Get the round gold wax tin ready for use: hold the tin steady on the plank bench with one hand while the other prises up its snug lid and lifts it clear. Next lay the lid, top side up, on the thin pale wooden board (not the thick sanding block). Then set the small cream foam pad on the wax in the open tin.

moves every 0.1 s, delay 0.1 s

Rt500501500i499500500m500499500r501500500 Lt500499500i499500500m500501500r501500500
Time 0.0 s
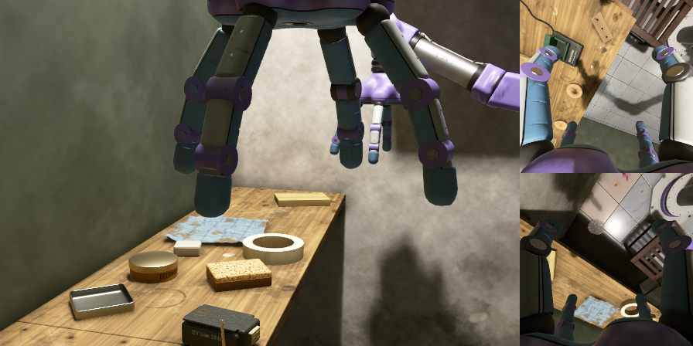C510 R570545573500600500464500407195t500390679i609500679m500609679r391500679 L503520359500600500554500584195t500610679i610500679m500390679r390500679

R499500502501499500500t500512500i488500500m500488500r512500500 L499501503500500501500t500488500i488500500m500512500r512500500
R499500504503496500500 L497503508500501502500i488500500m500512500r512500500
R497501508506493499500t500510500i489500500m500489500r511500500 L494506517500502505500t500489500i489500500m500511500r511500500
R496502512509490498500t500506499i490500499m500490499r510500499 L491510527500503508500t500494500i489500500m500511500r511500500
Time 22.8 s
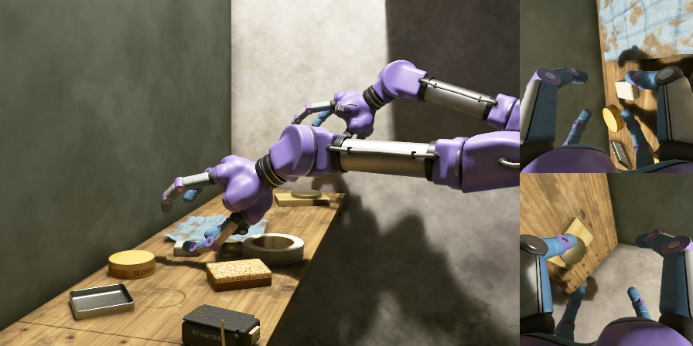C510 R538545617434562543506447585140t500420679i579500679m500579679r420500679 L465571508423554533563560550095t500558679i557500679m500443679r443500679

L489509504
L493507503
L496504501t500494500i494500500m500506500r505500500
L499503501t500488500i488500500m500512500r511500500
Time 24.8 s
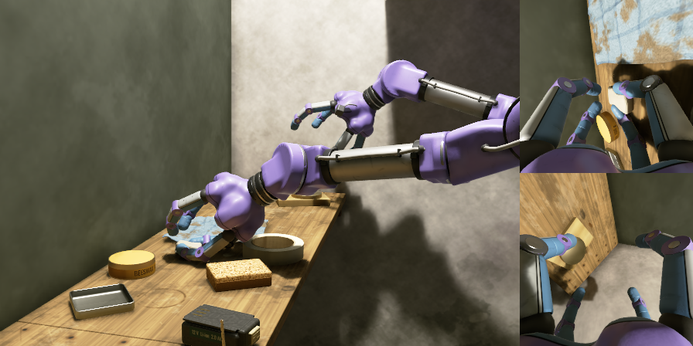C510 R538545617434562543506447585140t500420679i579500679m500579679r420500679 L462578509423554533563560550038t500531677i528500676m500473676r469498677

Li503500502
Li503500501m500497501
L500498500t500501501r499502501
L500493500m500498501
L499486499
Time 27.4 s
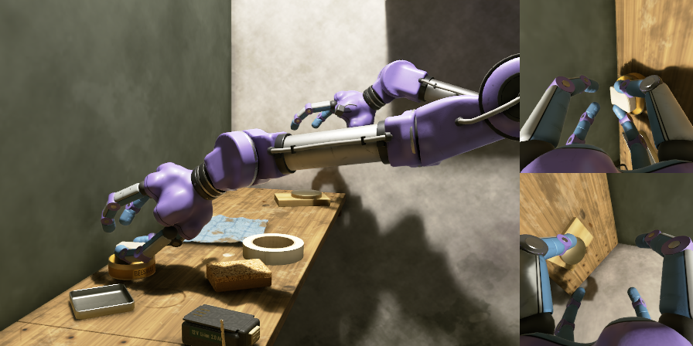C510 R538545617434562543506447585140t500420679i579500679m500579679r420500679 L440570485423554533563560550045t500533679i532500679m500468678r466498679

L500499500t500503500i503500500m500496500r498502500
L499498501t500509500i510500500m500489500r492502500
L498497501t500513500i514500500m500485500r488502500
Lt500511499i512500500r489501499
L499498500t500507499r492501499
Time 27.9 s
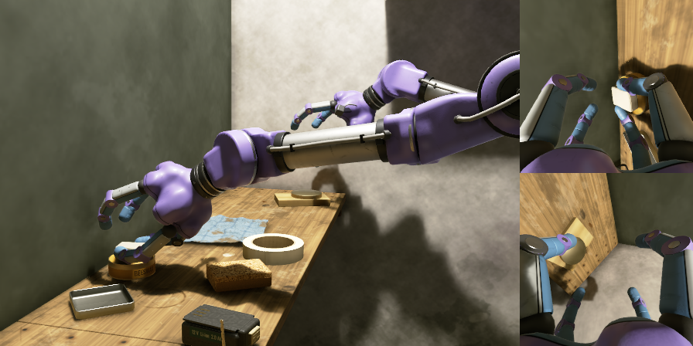C510 R538545617434562543506447585140t500420679i579500679m500579679r420500679 L439569485423554533563560550066t500544679i542500679m500458678r457500679

L499497500t500502500r497500500
L498497501
L498498501i501500500
hold
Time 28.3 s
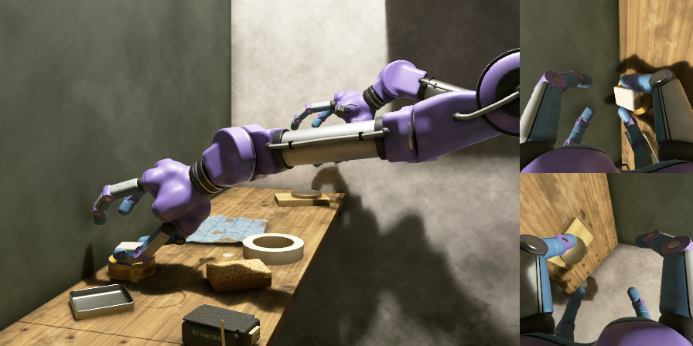C510 R538545617434562543506447585140t500420679i579500679m500579679r420500679 L439569486423554533563560550075t500547679i547500679m500453679r452500679

hold
hold
hold
L501496499
L503491499
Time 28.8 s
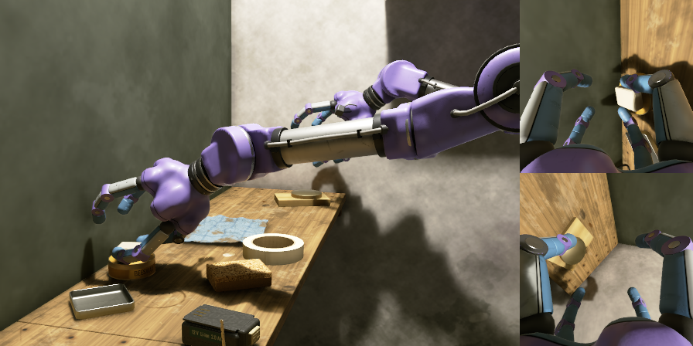C510 R538545617434562543506447585140t500420679i579500679m500579679r420500679 L438568486423554533563560550075t500547679i547500679m500453679r452500679

L506482498
L509475496
L514470494
L518468492
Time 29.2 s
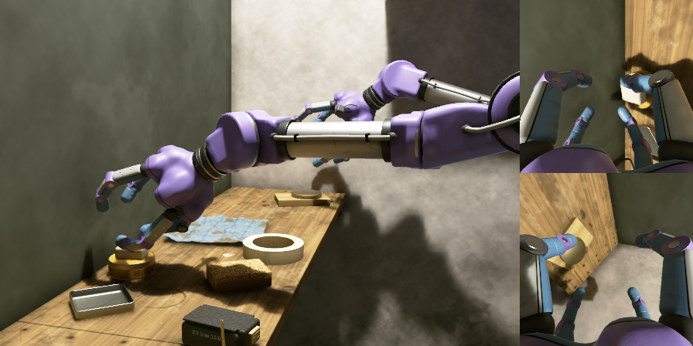C510 R538545617434562543506447585140t500420679i579500679m500579679r420500679 L441561485423555533563560550075t500547679i547500679m500453679r452500679

L521467491
L520468491
L516476494
L510485496
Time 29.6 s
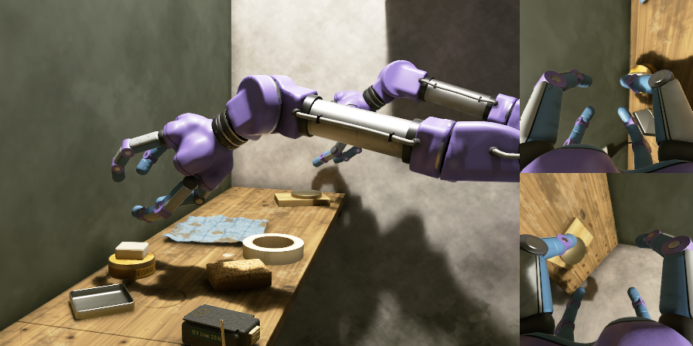C510 R538545617434562543506447585140t500420679i579500679m500579679r420500679 L449548481423554533563560550075t500547679i547500679m500453679r452500679

L504493498
L501498499
hold
hold
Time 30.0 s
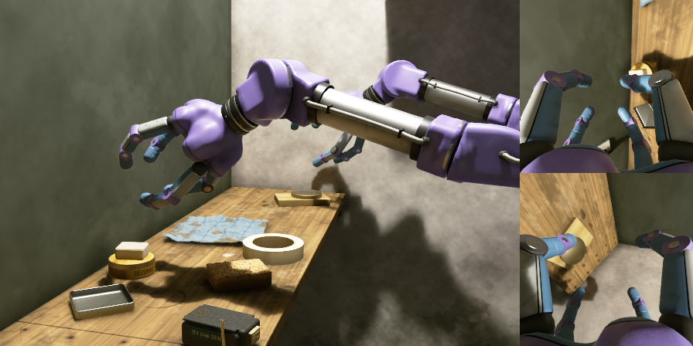C510 R538545617434562543506447585140t500420679i579500679m500579679r420500679 L452544480423554533563560550075t500547679i547500679m500453679r452500679

hold
hold
hold
hold
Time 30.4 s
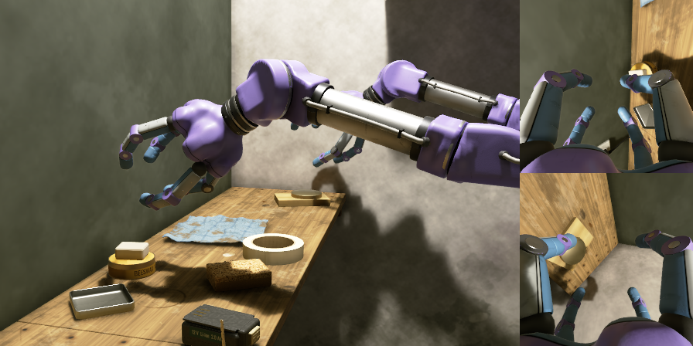C510 R538545617434562543506447585140t500420679i579500679m500579679r420500679 L452544480423554533563560550075t500547679i547500679m500453679r452500679

hold
hold
hold
hold
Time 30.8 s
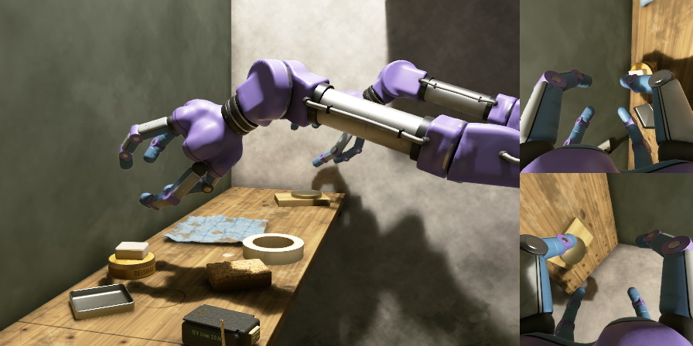C510 R538545617434562543506447585140t500420679i579500679m500579679r420500679 L452544480423554533563560550075t500547679i547500679m500453679r452500679

done
